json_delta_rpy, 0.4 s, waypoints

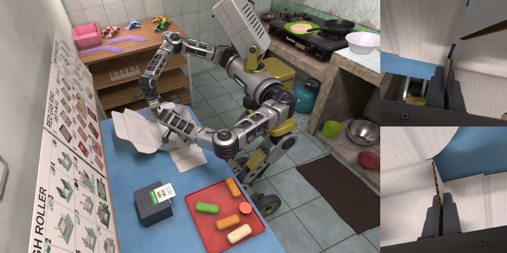R 495 -180 55, -2 0 -100, 1 -100 0, 2. L 374 44 33, -52 -1 -86, 1 -100 1, 2. Base. Camera 598 783 832, -20 -70 -68, -93 36 -9

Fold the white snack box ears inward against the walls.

{"right": {"position": {"x": 0.1, "y": 0.1, "z": 0.3}, "rotation": {"roll": 0.1, "pitch": -0.4, "yaw": -0.1}, "grip": 0.00}, "left": {"position": {"x": -9.3, "y": 0.3, "z": 1.0}, "rotation": {"roll": 0.5, "pitch": -15.6, "yaw": -0.1}, "grip": 0.00}}
